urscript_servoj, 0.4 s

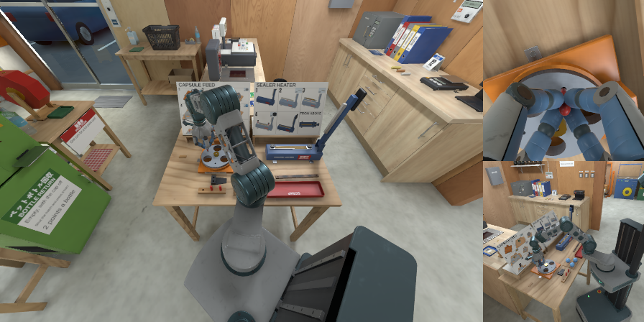R joints 62 -44 35 89 3 56 96, 554 -290 97, 0 -3 -100, -45 -89 3, 8, tips 0 -13 157, 14 0 157, 0 14 157, -12 0 157. Torso joints 578. Base. Head -52 50. Camera -12 103 746, 40 -50 -77, -78 -62 0
servoj([1.0774, -0.7724, 0.6024, 1.5475, 0.0579, 0.9828, 1.6831])
rq_move(243)
set_thumb([0.000, -0.013, 0.157])
set_index([0.014, 0.000, 0.157])
set_middle([0.000, 0.014, 0.157])
set_ring([-0.012, 0.000, 0.157])
set_torso([0.578])
set_base([0.000, 0.000, 0.0000])
set_head([-0.9019, 0.8736])

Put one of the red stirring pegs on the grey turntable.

servoj([1.0764, -0.7706, 0.6340, 1.5637, 0.0554, 0.9345, 1.6867])
rq_move(255)
set_thumb([0.000, -0.006, 0.153])
set_index([0.003, 0.000, 0.151])
set_middle([0.000, 0.003, 0.151])
set_ring([0.000, 0.000, 0.151])
set_base([0.000, 0.000, 0.0001])
set_head([-0.8994, 0.8731])
